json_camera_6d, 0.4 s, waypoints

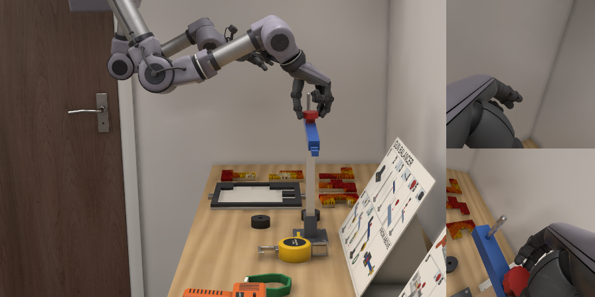R 222 -91 1728, 3 98 22, 89 -13 44, 44, tips 16 17 124, 23 77 125, 5 76 125, -11 40 66, -27 38 59. L 155 -287 2252, 81 58 -6, -37 43 -82, 96, tips 15 12 123, 26 -105 124, 5 -106 125, -16 -106 122, -40 -102 103. Base. Camera 650, -3 -97 -23
{"right": {"position": [0.222, -0.091, 1.728], "rotation": [-0.458, -0.180, 0.871, 0.888, -0.126, 0.442], "gripper": 0.044, "thumb": [0.016, 0.017, 0.124], "index": [0.023, 0.077, 0.125], "middle": [0.005, 0.076, 0.125], "ring": [-0.011, 0.040, 0.066], "little": [-0.027, 0.038, 0.059]}, "left": {"position": [0.155, -0.287, 2.252], "rotation": [0.455, -0.690, -0.562, -0.371, 0.427, -0.825], "gripper": 0.096, "thumb": [0.015, 0.012, 0.123], "index": [0.026, -0.105, 0.124], "middle": [0.005, -0.106, 0.125], "ring": [-0.016, -0.106, 0.122], "little": [-0.040, -0.102, 0.103]}, "base": [0.000, 0.000, 0.000]}

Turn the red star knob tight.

{"right": {"position": [0.222, -0.092, 1.727], "rotation": [-0.950, -0.049, 0.308, 0.311, -0.233, 0.922], "gripper": 0.044, "thumb": [0.016, 0.017, 0.124], "index": [0.023, 0.077, 0.125], "middle": [0.005, 0.076, 0.125], "ring": [-0.011, 0.040, 0.066], "little": [-0.027, 0.038, 0.059]}, "left": {"position": [0.156, -0.288, 2.252], "rotation": [0.456, -0.690, -0.563, -0.370, 0.428, -0.825], "gripper": 0.096, "thumb": [0.015, 0.012, 0.123], "index": [0.026, -0.105, 0.124], "middle": [0.005, -0.106, 0.125], "ring": [-0.016, -0.106, 0.122], "little": [-0.040, -0.102, 0.103]}, "base": [0.000, 0.000, 0.000]}
